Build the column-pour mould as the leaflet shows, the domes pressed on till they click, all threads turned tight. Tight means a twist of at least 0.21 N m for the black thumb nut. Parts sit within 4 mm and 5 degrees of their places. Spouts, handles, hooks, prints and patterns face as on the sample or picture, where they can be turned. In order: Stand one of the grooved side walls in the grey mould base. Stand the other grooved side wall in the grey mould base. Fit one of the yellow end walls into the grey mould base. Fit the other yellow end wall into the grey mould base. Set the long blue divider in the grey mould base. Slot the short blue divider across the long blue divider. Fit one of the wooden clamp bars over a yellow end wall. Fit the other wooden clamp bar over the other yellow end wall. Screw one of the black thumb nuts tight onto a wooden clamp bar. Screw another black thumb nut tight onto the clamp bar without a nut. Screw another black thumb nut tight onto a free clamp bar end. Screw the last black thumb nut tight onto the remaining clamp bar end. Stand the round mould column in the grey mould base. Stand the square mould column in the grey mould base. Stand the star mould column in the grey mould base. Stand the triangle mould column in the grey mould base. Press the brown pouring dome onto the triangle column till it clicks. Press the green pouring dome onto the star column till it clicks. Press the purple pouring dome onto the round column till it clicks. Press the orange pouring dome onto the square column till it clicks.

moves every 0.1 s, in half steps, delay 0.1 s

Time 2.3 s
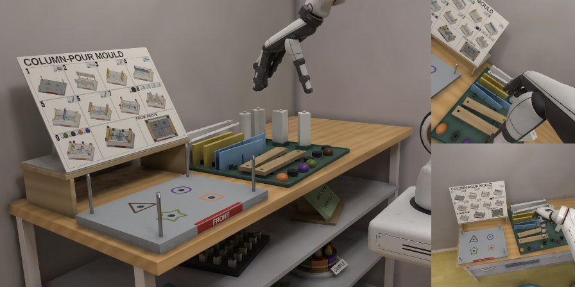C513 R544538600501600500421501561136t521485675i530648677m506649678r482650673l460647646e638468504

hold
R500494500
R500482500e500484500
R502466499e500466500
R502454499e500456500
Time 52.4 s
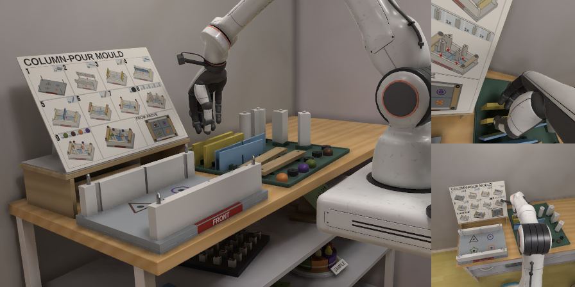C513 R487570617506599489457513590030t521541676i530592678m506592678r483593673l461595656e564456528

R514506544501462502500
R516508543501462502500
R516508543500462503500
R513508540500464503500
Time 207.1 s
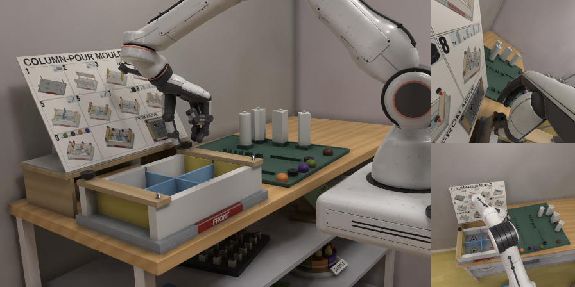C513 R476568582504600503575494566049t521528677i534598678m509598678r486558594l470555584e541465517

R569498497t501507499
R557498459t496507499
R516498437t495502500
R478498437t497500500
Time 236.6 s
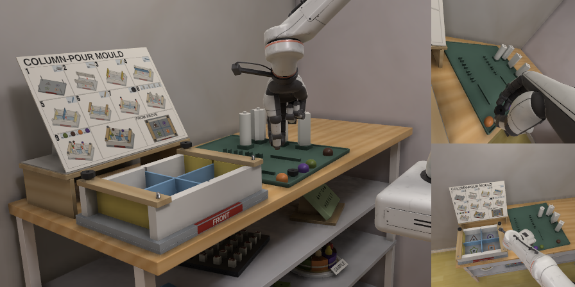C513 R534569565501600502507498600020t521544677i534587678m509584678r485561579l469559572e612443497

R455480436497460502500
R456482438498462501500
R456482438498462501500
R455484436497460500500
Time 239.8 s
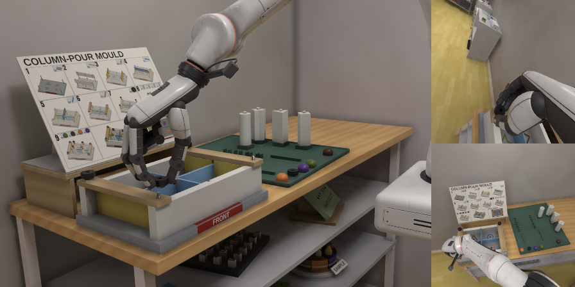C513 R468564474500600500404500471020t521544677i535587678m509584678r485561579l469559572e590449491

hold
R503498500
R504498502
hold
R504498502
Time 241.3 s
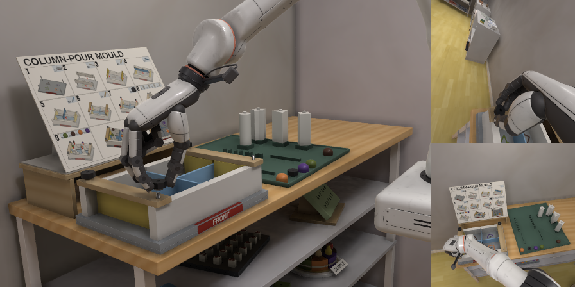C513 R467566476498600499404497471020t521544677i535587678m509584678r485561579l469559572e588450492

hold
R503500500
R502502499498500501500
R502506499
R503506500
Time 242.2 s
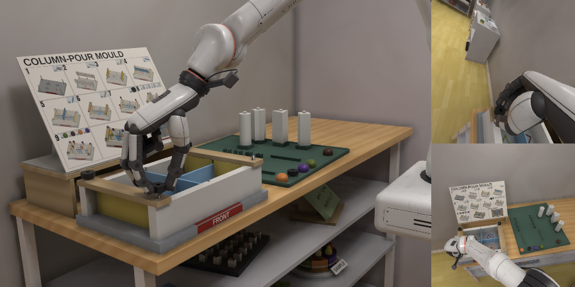C513 R467568476497600498404497471020t521544677i535587678m509584678r485561579l469559572e587450492

hold
hold
R504502499500498497500
R502506499504500495500
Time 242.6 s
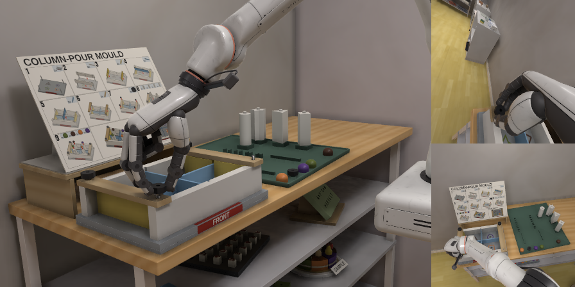C513 R467568476498600498405497470020t521544677i534587678m509584678r485561579l469559572e587450492

R503508500504512495500
R504504499500522497500
R507502500502526499500
R507502500502526499500
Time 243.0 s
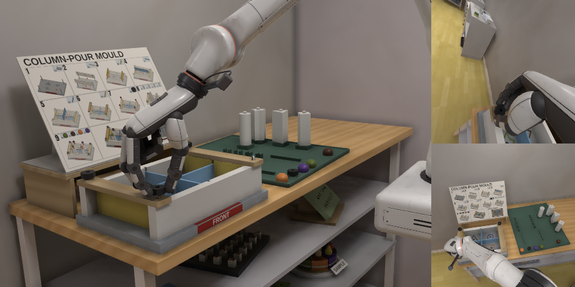C513 R467569476500600500401500483020t521544677i534587678m509584678r485561579l469559572e587450490

R507502500500528500500
R506502501500528500500
R506502501502528499500
R507502500502528499500
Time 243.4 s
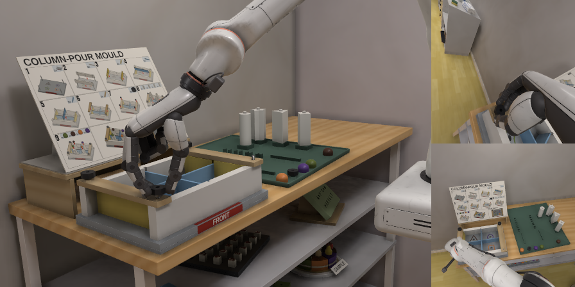C513 R467569476500600500400500503020t521544677i534587678m509584678r485561579l469559572e588450489

R504502499502528499500
R504502499502528499500
R506502501502538499500
R506502501500550500500
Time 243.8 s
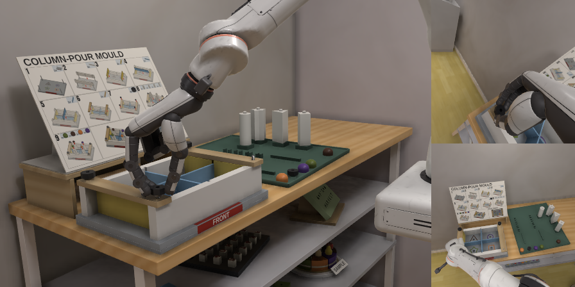C513 R467569476500600500404500526020t521544677i534587678m509584678r485561579l469559572e588450486

R504502499500558500500
R504502499502564499500
R504502499502568499500
R504502499502570499500
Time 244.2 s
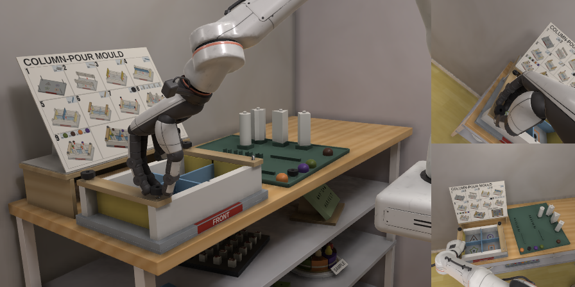C513 R467569476499600499426500567020t521544677i534587678m509584678r485561579l469559572e583453481

R504502499500570497500
R504502499500570497500
R504502499500560497500
R504504499502534499500
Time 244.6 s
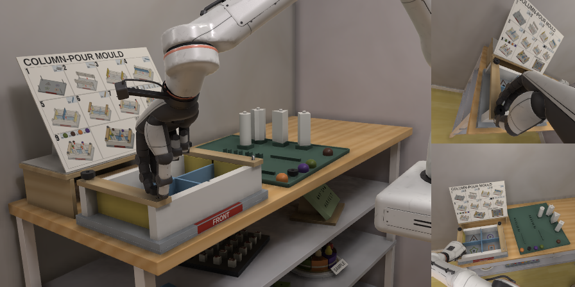C513 R467569476499600500466500594020t521544677i534587678m509584678r485561579l469559572e573460476

hold
hold
R503498500504500499500t504524493i497485495m499489495
R498492504510500500500t502510497i499494498m500495498
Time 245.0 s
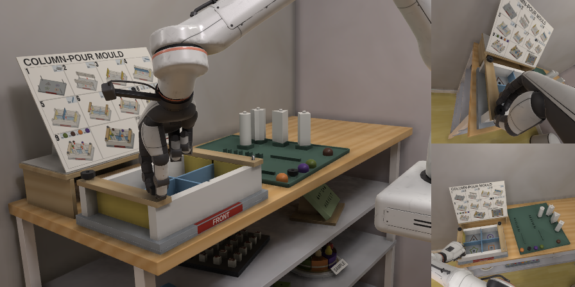C513 R467569476499600501471498596020t521544677i534587678m509583678r485561579l469559572e572461475

R473492517508500501500t500499500i500501500m500501500
R448492534
R454494557t503503499i501505501m500503500
R486500571t502509498i500504500m500504500
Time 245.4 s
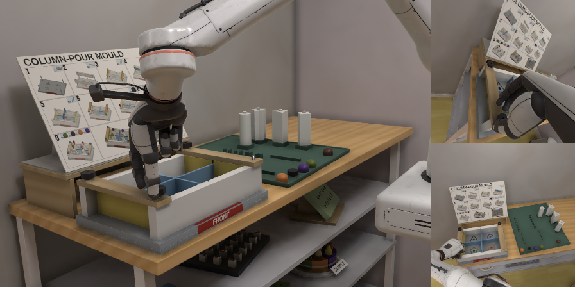C513 R460568481499600505471495595032t524533679i534588678m509584678r485561579l469559572e567465475

R530500560t497506498i500505500m500506500r500500501l500500501
R559498532t495495499i500509500m500512500r500500504l500499502
R560494487i500508500r500498505l501497507
R542498455t500495500r500497510l502495507
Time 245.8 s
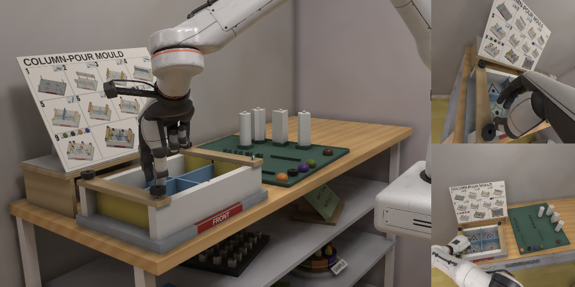C513 R468568488498600505471495595038t520537676i534597678m509596677r485560583l468558574e574459479

R507500441r500499506l501498507
R476500446r500501505l501500504
R449498477r500500503l500501504
R442498512t504501500
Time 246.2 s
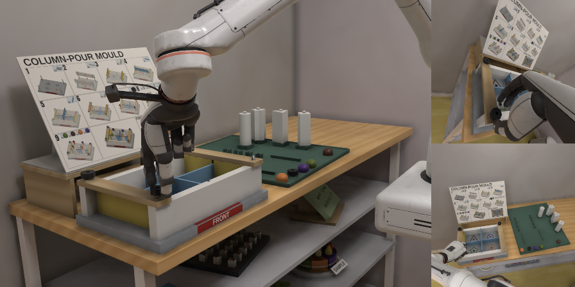C513 R465568478498600506471494595046t519531677i534598678m509598677r486559590l469556582e570462474

R459498546t504504500r500499502
R490498566t503508499r500499502l501500502
R529498558t499510499
R558500533t494508499
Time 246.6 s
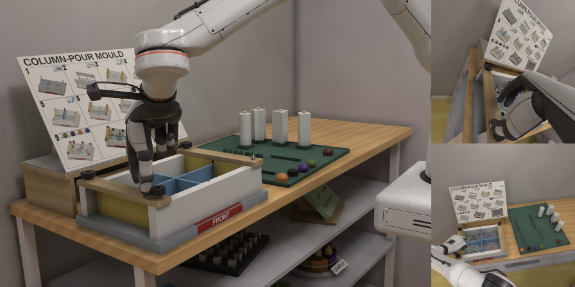C513 R461568489499600505471495596040t529536676i534598678m509598677r486558593l470556585e569462478

R561498489t492502500
R546500455t494498500
R509498440t498496500
R475500444t500494501
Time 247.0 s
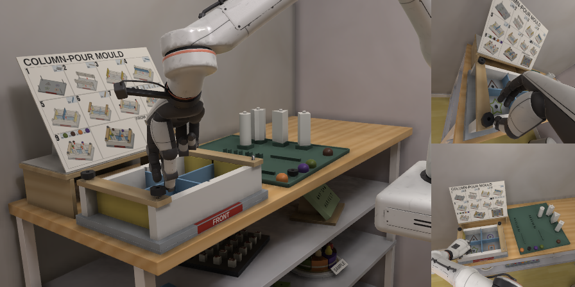C513 R470568482498600505471494595037t518539676i534598678m509598677r486558593l470556585e574459476

R450500474t503494501
R441498510
R459498546t507502500
R489498567t505507499
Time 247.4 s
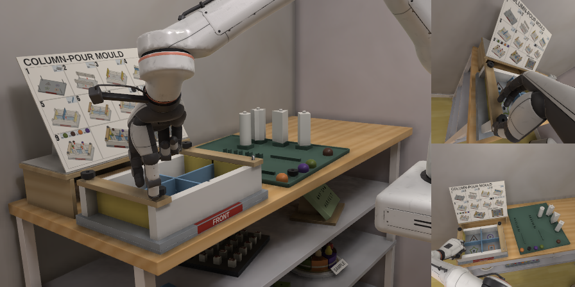C513 R460568482499600505470495595050t523526677i534598678m509598677r486558593l470556585e567465475

R528498561t500510499
R558500533t495509499
R562500488t492503500
R546500455t493498500
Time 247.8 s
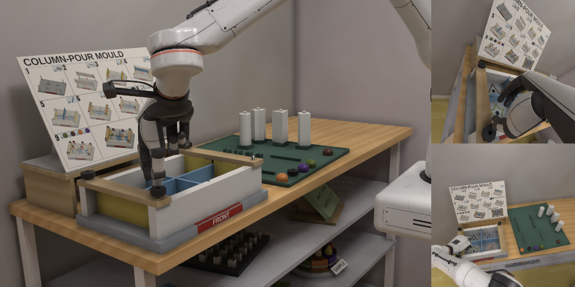C513 R468568489498600504471495596037t523540676i534598678m509598677r486558593l470556585e574459479

R509498440t497496500
R475500444t499494501
R448500475t502495501
R438498510t505498501
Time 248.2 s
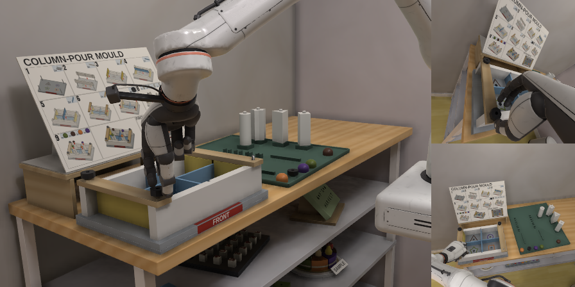C513 R465568478499600506471494595045t516532677i534598678m509598677r486558593l470556585e570462474

R458498547t506502500
R490498569t505507499
R530498560t500509499
R559500532t495509499
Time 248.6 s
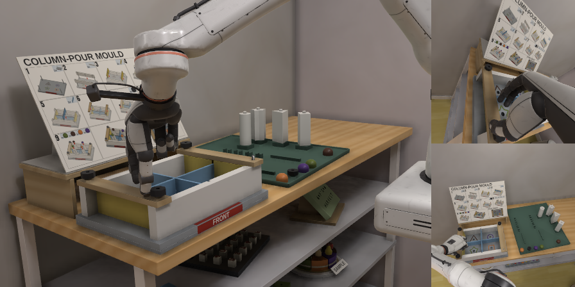C513 R461568489499600505471495596042t529535676i534598678m509598677r486558593l470556585e569463478

R564498489t492503500
R549500455t493499500
R510500439t498497500
R474500442t500495500
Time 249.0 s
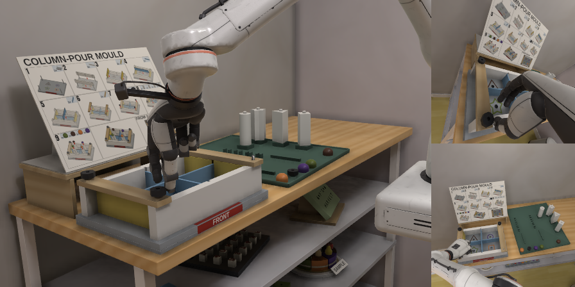C513 R470568482498600505471494595038t518539676i534598678m509598677r486558593l470556585e574459476

R447498474t503495501
R435498509
R456498548t506502500
R490500569t504507499
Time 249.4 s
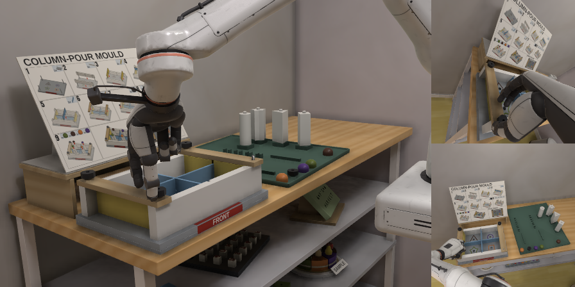C513 R459569482499600506471495595049t523528677i534598678m509598677r486558593l470556585e567465475

R533498560t500508499
R563498534t496507499
R566498490t494502500
R550498453t495499500
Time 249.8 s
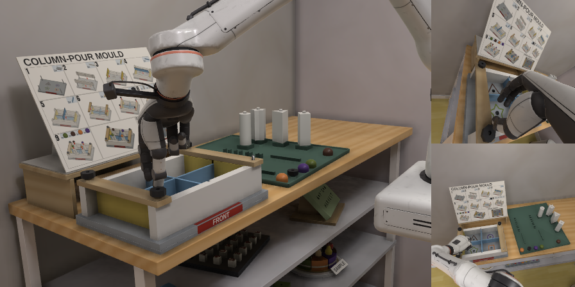C513 R469569489498600504471495595038t523538676i534598678m509598677r486558593l470556585e574459479

R509498437t498497500
R472498444
R444500476t502497501
R436498511t504499501
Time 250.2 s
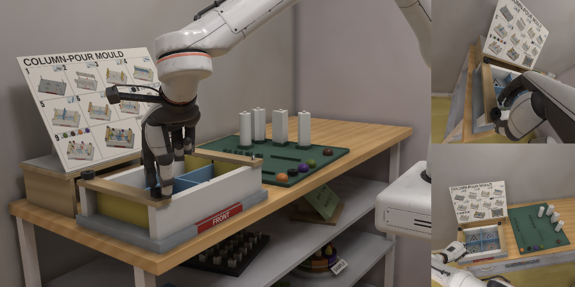C513 R465569478499600506471494595045t518532676i534598678m509598677r486558593l470556585e570462474

R456498548
R490498569t503506499
R533498560t500508499
R563498534t496507499
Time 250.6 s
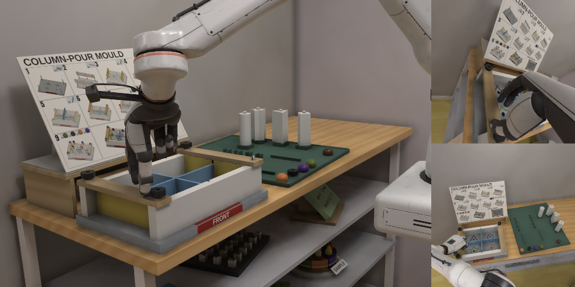C513 R461569489499600505471495596041t527536677i534598678m509598677r486558593l470556585e569463478

R566498490t494502500
R548498454t495499500
R510500434t498497500
R479500436
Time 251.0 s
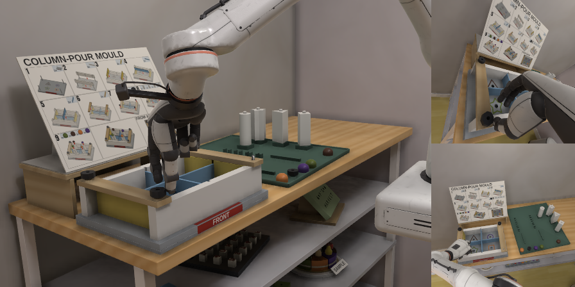C513 R470568482498600505471494595040t520537676i534598678m509598677r486558593l470556585e575459476

R477502460495500496500t502497500
R490504485488500496500
hold
hold
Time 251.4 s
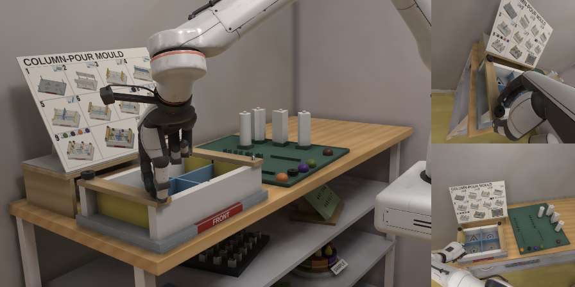C513 R467570476500600500471500596042t521534676i534598678m509598677r486558593l470556585e572461475

hold
hold
R503498498500470500500
R503498498500442500500
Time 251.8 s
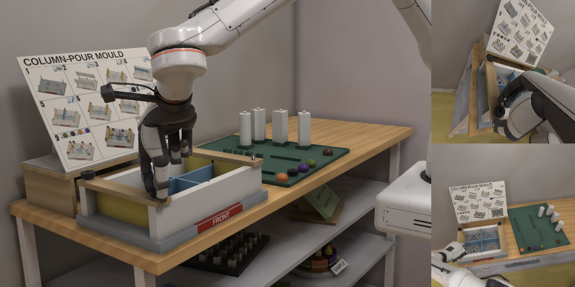C513 R467570476500600500463500593042t521534676i534598678m509598677r486558593l470556585e573460476

R504494499500430500500
R503496500498428501500
R501496502500430503500
R504496502500432503500
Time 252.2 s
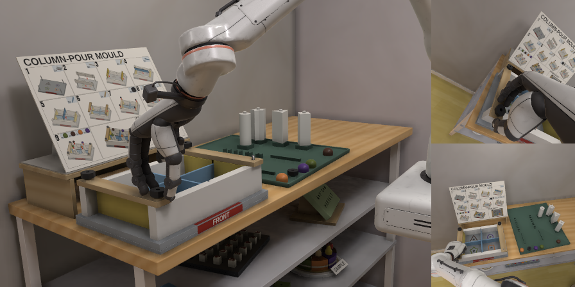C513 R467570476501600501422500562043t521534676i534598678m509598677r486558593l470556585e583453481

R503496500498436501500
R504496502498440501500
R501496502498450501500
R502496503498462501500
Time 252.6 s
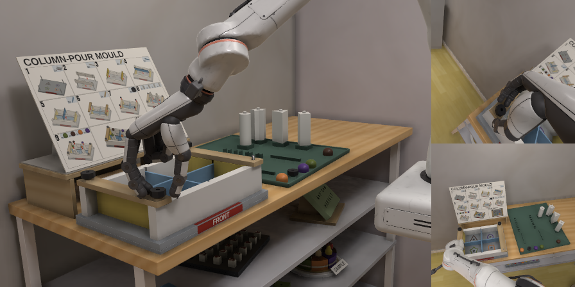C513 R468570476501600501403501522043t521534676i534598678m509598677r486558593l470556585e588450486

R500496503498470501500
R501496502498472501500
R501496502498472501500
R502496503498472501500
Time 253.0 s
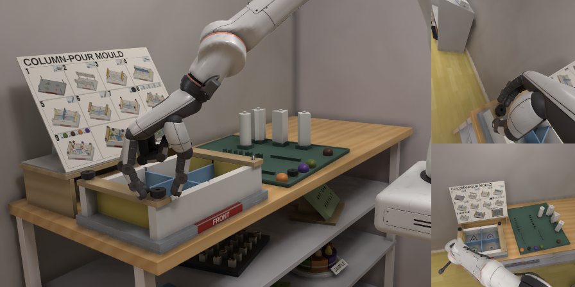C513 R468569476501600501400501500043t521534676i534598678m509598677r486558593l470556585e588450488

R501498502498474501500
R501498502498474501500
R503498500498474501500
R501496502498474501500
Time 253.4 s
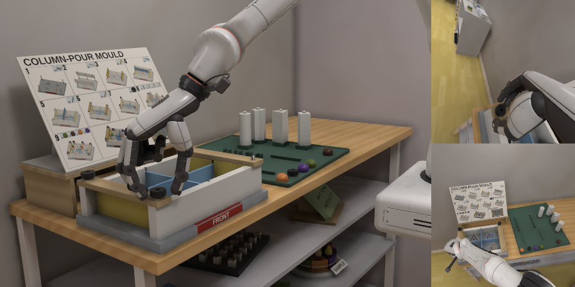C513 R468570476500600501402500480043t521534676i534598678m509598677r486558593l470556585e587450490

R503496500498472501500
R503498500500464500500
R503498500500460500500
R501498502497460500500
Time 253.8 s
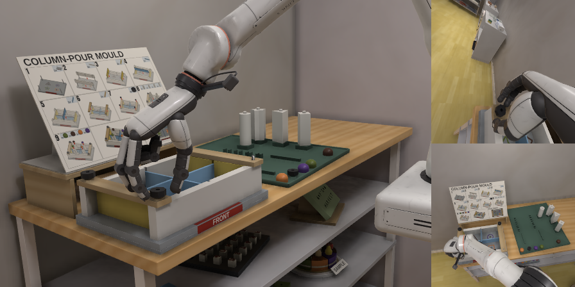C513 R467569476500600501410500457043t522534676i534598678m509598677r486558593l470556585e584452493

R501498502497474500500
hold
hold
hold
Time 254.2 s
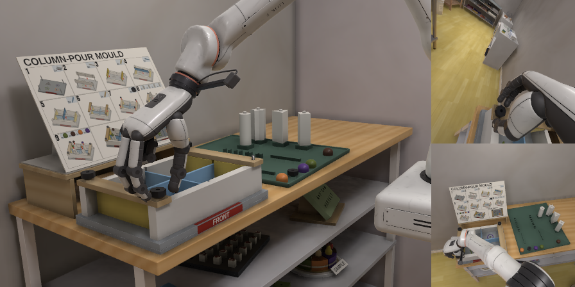C513 R467569476500600500415500447043t521534676i534598678m509598677r486558593l470556585e582453494

Rt500504500i500495500m500496500
hold
Rm500496500
Rt500503500i500495500m500496500
Rt500503500i500495500m500496500
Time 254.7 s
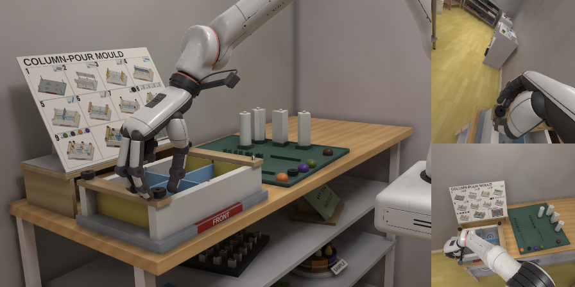C513 R467569476500600500415500447034t522538676i534594678m509594677r486558593l470556585e582453494

Rm500496500
Rt500503500i500495500m500496500
Rt500503500i500495500m500501500
Rt499504500i500495500m500501500
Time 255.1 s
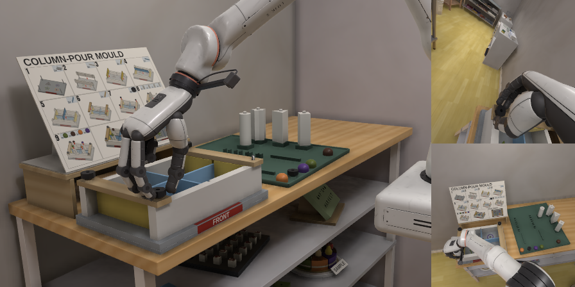C513 R467569476500600500415500447026t522541676i534588678m509590678r486558593l470556585e582453494

Rt499504500i499500500
Rt500505499i499497499m500497499l500500499
Rt502516495i498491497m500491497r500500497l501500496
Rt502519494i498488496m500489496r500500496
Rt502521493i498487496m500489496r500500496l501501496
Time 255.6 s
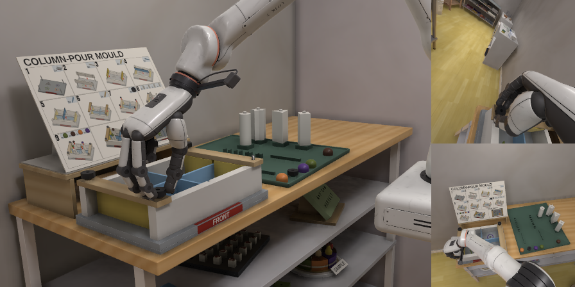C513 R467569476500600500415500447021t522545676i534586678m509589677r486557591l470556582e582453494

R503496500500510500500t502523493i498487496m499489496r500500496l501501496
R504496502500528500500r500500496
R504498502500540500500r500501496l501501497
R504498502501540502500t504524492i497486495m500489495r500501496l500501497
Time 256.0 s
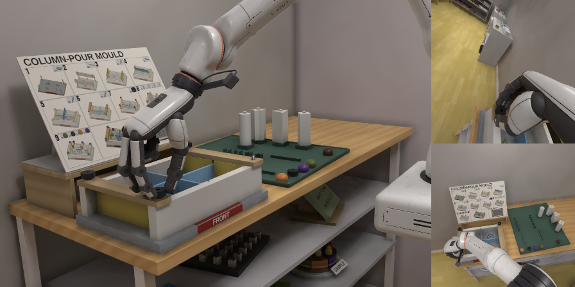C513 R467569476501600499407500462020t521546676i535585678m508588677r486558586l470557578e585451492

R504498502503534500500t504527490i496484494m500487494r500501496l500501497
R501498502502528499500t505530488i496483493m500485493r500501496l500501497
R502498503500526500500t505532488i496482493r500501496l500501497
R504496502501526502500
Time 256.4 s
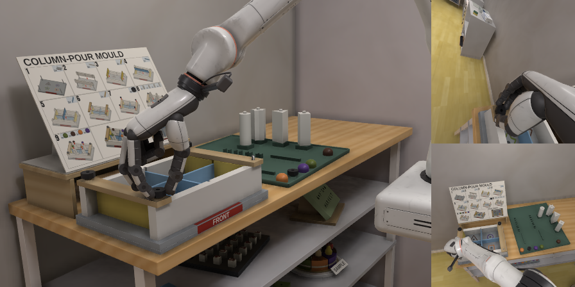C513 R467569476500600499401500484019t521546676i535585678m509588677r486559581l469559574e587450490

R504496502503528500500t504528490i496483494m499487495r499502498l500501498
R504496502502528499500t504532488i496482493m499485494
R504496502500528500500r499502499
R502498503500528500500t505532488
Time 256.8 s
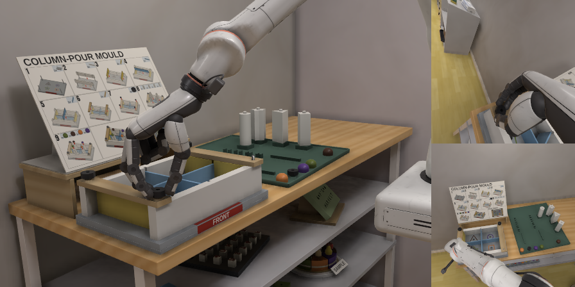C513 R467569476500600499400500504019t521546676i535585678m508588677r486560579l469560572e588450488

R502496503502528499500
R502498503502534499500t505531488m500486494
R502498503500542500500t505530489
R502496503500550500500t505529489i496483494m500487495
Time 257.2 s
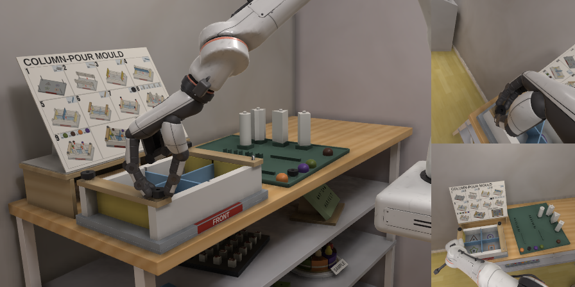C513 R467569475500600499404500529019t521546676i535585678m508588677r485561579l469560572e588450486

R502496503502558499500t504523492i496486495m500490496r500501499
R504496502502562499500t504527490i496484494m500488495
R504498502502566499500t505530488i496482493m500487494
R505498504502562499500t505532488i496481493m500486494
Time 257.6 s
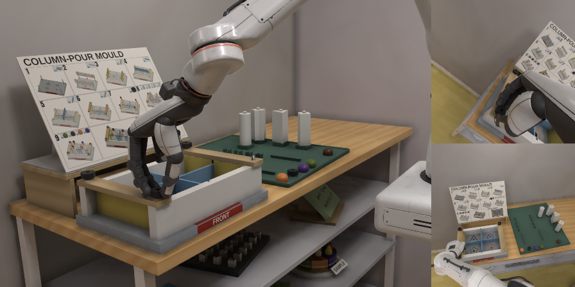C513 R467569475499600499427500568019t521546676i534585678m508588677r486561579l469560572e582453481

R505496504502540499500
hold
hold
R505498504499524498500
